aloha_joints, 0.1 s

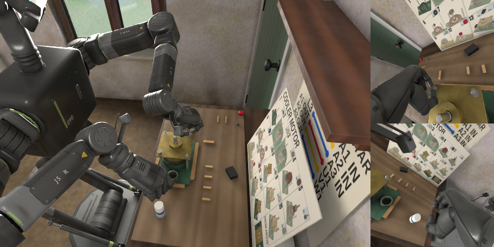R joints 120 61 -108 137 66 -78 83, 394 -215 164, 0 0 -100, 100 -9 0, 9, tips 17 30 106, 18 65 108, 6 43 74, -10 40 66, -21 39 59. L joints 108 13 -109 104 74 -98 121, 453 56 104, -7 11 -99, -82 -57 0, 1, tips 18 -34 106, 18 -58 109, 7 -43 68, -10 -40 60, -21 -40 55. Torso joints 290. Base. Camera 546 -530 744, -13 70 -70, 99 15 -3
[1.884, 0.224, -1.899, 1.816, 1.286, -1.705, 2.120, 0.01, 0.018, -0.034, 0.106, 0.018, -0.058, 0.109, 0.007, -0.043, 0.068, -0.010, -0.040, 0.060, -0.021, -0.040, 0.055, 2.091, 1.069, -1.893, 2.383, 1.159, -1.369, 1.449, 0.09, 0.017, 0.030, 0.106, 0.018, 0.065, 0.108, 0.006, 0.043, 0.074, -0.010, 0.040, 0.066, -0.021, 0.039, 0.059, 0.290, 0.000, 0.000, 0.000]

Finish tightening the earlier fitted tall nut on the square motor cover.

[1.905, 0.296, -1.920, 1.914, 1.182, -1.573, 1.944, 0.00, 0.021, -0.059, 0.089, 0.024, -0.033, 0.089, 0.007, -0.043, 0.065, -0.010, -0.041, 0.057, -0.021, -0.041, 0.053, 2.091, 1.068, -1.893, 2.382, 1.160, -1.369, 1.449, 0.09, 0.017, 0.030, 0.106, 0.018, 0.065, 0.108, 0.006, 0.043, 0.074, -0.010, 0.040, 0.065, -0.021, 0.039, 0.059, 0.290, 0.000, 0.000, 0.000]
